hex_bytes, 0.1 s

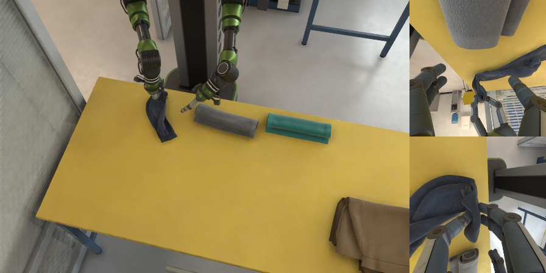R -250 1438 1013, 8 92 37, 21 -38 90, 3, tips 0 -13 146, 12 7 148, -12 7 148. L -112 1453 965, -59 79 17, -43 -13 -89, 105, tips 0 62 146, 12 -60 147, -12 -60 146. Base. Camera 2328, -3 88 47, 100 3 0

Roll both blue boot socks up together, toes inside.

8027E17F37B1802801FFF800800800800800800800800800800800800800800800293800800800800800800800800800800800800
